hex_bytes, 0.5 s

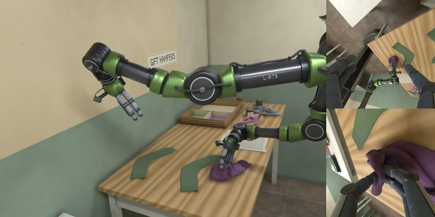R 234 664 1115, -44 72 -53, 47 69 55, 0, tips 0 -8 145, 12 9 147, -12 8 147. L -135 283 890, 47 88 -2, -36 21 91, 100, tips 0 59 145, 12 -58 147, -12 -58 147. Base. Camera 1500, -2 29 96, 100 8 0

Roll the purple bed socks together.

80686C8865B282F82BFFF800800800800800800800800800800800800800800800348800800800800800800800800800800800800
